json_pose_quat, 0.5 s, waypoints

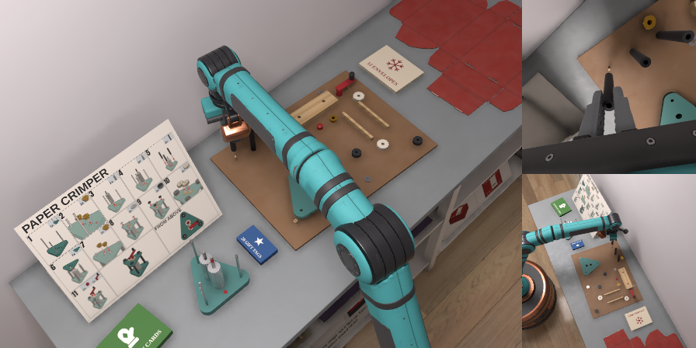R 857 181 146, 0 0 -100, -4 -100 0, 13. Camera -152 376 1403, 55 -14 -82, -34 -94 -7
{"arm": {"position": [0.857, 0.181, 0.146], "rotation": [0.002, 1.000, -0.020, 0.002], "gripper": 0.013}}

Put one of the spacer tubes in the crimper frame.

{"arm": {"position": [0.752, 0.236, 0.245], "gripper": 0.000}}
